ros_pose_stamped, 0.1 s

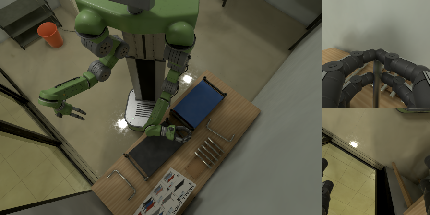R 370 -387 239, 0 0 -100, 0 100 0, 126, tips 18 -74 147, 18 74 147, -18 74 147, -18 -74 147. L 389 348 170, 3 100 0, 100 -3 1, 0, tips 19 5 145, 18 -6 146, -18 -9 146, -18 14 147. Base. Camera 647 164 1303, -35 -1 -94, -12 99 3
right_pose: {position: {x: 0.3703, y: -0.3872, z: 0.2394}, orientation: {x: 0.000, y: -1.000, z: 0.000, w: 0.001}}
right_gripper: {position: 0.1261}
right_thumb: {thumb_x: 0.0184, thumb_y: -0.0738, thumb_z: 0.1467}
right_index: {index_x: 0.0184, index_y: 0.0737, index_z: 0.1467}
right_middle: {middle_x: -0.0184, middle_y: 0.0737, middle_z: 0.1467}
right_ring: {ring_x: -0.0184, ring_y: -0.0737, ring_z: 0.1467}
left_pose: {position: {x: 0.3886, y: 0.3476, z: 0.1704}, orientation: {x: -0.506, y: -0.493, z: -0.510, w: 0.491}}
left_gripper: {position: 0.0000}
left_thumb: {thumb_x: 0.0193, thumb_y: 0.0050, thumb_z: 0.1453}
left_index: {index_x: 0.0184, index_y: -0.0063, index_z: 0.1456}
left_middle: {middle_x: -0.0184, middle_y: -0.0095, middle_z: 0.1456}
left_ring: {ring_x: -0.0184, ring_y: 0.0138, ring_z: 0.1465}
base: {forward: 0.0000, left: 0.0000, turn_left: 0.000}

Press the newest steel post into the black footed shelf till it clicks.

right_pose: {position: {x: 0.3702, y: -0.3874, z: 0.2390}, orientation: {x: 0.000, y: -1.000, z: 0.000, w: 0.001}}
left_pose: {position: {x: 0.3883, y: 0.3474, z: 0.1697}, orientation: {x: -0.508, y: -0.492, z: -0.509, w: 0.491}}
left_gripper: {position: 0.0171}
left_thumb: {thumb_x: 0.0183, thumb_y: 0.0181, thumb_z: 0.1462}
left_index: {index_x: 0.0184, index_y: -0.0179, index_z: 0.1465}
left_middle: {middle_x: -0.0184, middle_y: -0.0186, middle_z: 0.1465}
left_ring: {ring_x: -0.0184, ring_y: 0.0183, ring_z: 0.1465}
base: {forward: -0.0002, left: 0.0001, turn_left: 0.000}
